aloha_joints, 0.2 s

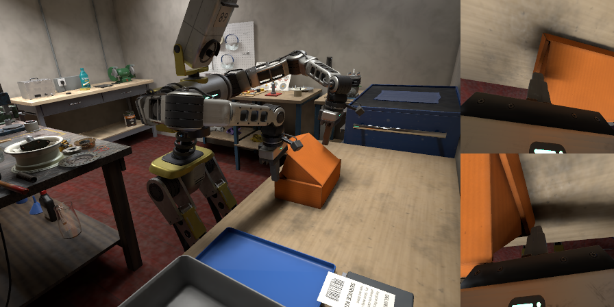R joints 101 31 -107 110 -84 70 -104, 396 -68 91, 0 11 -99, 1 -99 -11, 0. L joints 110 35 -118 84 -63 81 -138, 478 192 136, -15 -5 -99, 1 -100 5, 0. Torso joints 369. Base. Camera 743 -816 508, -53 76 -37, 83 55 -6
[1.924, 0.619, -2.051, 1.471, -1.105, 1.421, -2.416, 0.00, 1.762, 0.538, -1.876, 1.914, -1.459, 1.218, -1.820, 0.00, 0.369, 0.000, 0.000, 0.000]

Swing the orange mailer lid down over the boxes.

[1.878, 0.451, -2.018, 1.307, -1.041, 1.511, -2.399, 0.00, 1.761, 0.537, -1.876, 1.911, -1.458, 1.219, -1.821, 0.00, 0.369, 0.000, 0.000, 0.000]
